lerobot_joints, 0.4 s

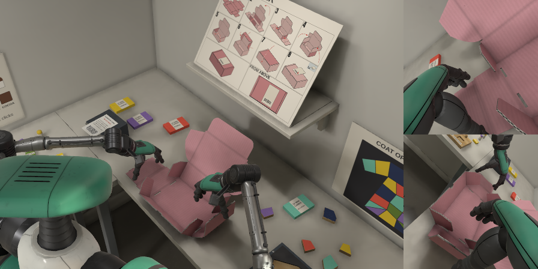R joints 59 38 -39 104 83 -89 -34, 479 -98 942, 0 -5 -100, 11 99 -4, 92, tips 15 -7 124, 21 100 125, 4 100 126, -12 100 122, -28 102 103. L joints 72 62 -75 111 50 -58 46, 545 211 854, 1 0 -100, -98 18 -1, 96, tips 15 11 123, 21 -106 124, 4 -96 127, -12 -107 122, -28 -103 103. Torso joints 224. Base. Camera -201 -534 1972, 60 42 -68, 57 -82 0
{"right_j1.pos": 58.8, "right_j2.pos": 38.1, "right_j3.pos": -39.1, "right_j4.pos": 103.8, "right_j5.pos": 83.2, "right_j6.pos": -88.9, "right_j7.pos": -34.0, "right_grip.pos": 96, "right_thumb_x.pos": 15.2, "right_thumb_y.pos": -6.9, "right_thumb_z.pos": 124.3, "right_index_x.pos": 21.2, "right_index_y.pos": 100.1, "right_index_z.pos": 125.1, "right_middle_x.pos": 3.6, "right_middle_y.pos": 100.4, "right_middle_z.pos": 125.8, "right_ring_x.pos": -12.2, "right_ring_y.pos": 100.4, "right_ring_z.pos": 121.7, "right_little_x.pos": -28.0, "right_little_y.pos": 102.2, "right_little_z.pos": 103.4, "left_j1.pos": 72.4, "left_j2.pos": 62.2, "left_j3.pos": -74.9, "left_j4.pos": 110.9, "left_j5.pos": 50.1, "left_j6.pos": -57.8, "left_j7.pos": 45.7, "left_grip.pos": 100, "left_thumb_x.pos": 14.9, "left_thumb_y.pos": 11.2, "left_thumb_z.pos": 123.3, "left_index_x.pos": 20.8, "left_index_y.pos": -106.0, "left_index_z.pos": 124.1, "left_middle_x.pos": 4.4, "left_middle_y.pos": -96.4, "left_middle_z.pos": 127.0, "left_ring_x.pos": -12.4, "left_ring_y.pos": -107.3, "left_ring_z.pos": 122.0, "left_little_x.pos": -27.7, "left_little_y.pos": -103.3, "left_little_z.pos": 102.8, "t1.pos": 223.5, "forward.pos": 0.0, "left.pos": 0.0, "turn_left.pos": 0.0}

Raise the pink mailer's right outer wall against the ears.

{"right_j1.pos": 46.1, "right_j2.pos": 42.6, "right_j3.pos": -28.6, "right_j4.pos": 104.5, "right_j5.pos": 93.4, "right_j6.pos": -77.9, "right_j7.pos": -44.6, "right_grip.pos": 96, "right_thumb_x.pos": 15.1, "right_thumb_y.pos": -7.2, "right_thumb_z.pos": 124.2, "right_index_x.pos": 21.2, "right_index_y.pos": 100.0, "right_index_z.pos": 125.1, "right_middle_x.pos": 3.6, "right_middle_y.pos": 100.6, "right_middle_z.pos": 125.8, "right_ring_x.pos": -12.5, "right_ring_y.pos": 100.2, "right_ring_z.pos": 121.5, "right_little_x.pos": -28.4, "right_little_y.pos": 104.1, "right_little_z.pos": 102.2, "left_j1.pos": 75.4, "left_j2.pos": 60.3, "left_j3.pos": -72.4, "left_j4.pos": 114.6, "left_j5.pos": 52.9, "left_j6.pos": -62.6, "left_j7.pos": 44.0, "left_grip.pos": 100, "left_thumb_x.pos": 14.9, "left_thumb_y.pos": 11.9, "left_thumb_z.pos": 123.4, "left_index_x.pos": 20.7, "left_index_y.pos": -105.5, "left_index_z.pos": 124.5, "left_middle_x.pos": 4.4, "left_middle_y.pos": -106.0, "left_middle_z.pos": 125.1, "left_ring_x.pos": -12.3, "left_ring_y.pos": -106.6, "left_ring_z.pos": 122.0, "left_little_x.pos": -27.9, "left_little_y.pos": -104.9, "left_little_z.pos": 102.4, "t1.pos": 223.6, "forward.pos": -0.1, "left.pos": -0.2, "turn_left.pos": 0.0}
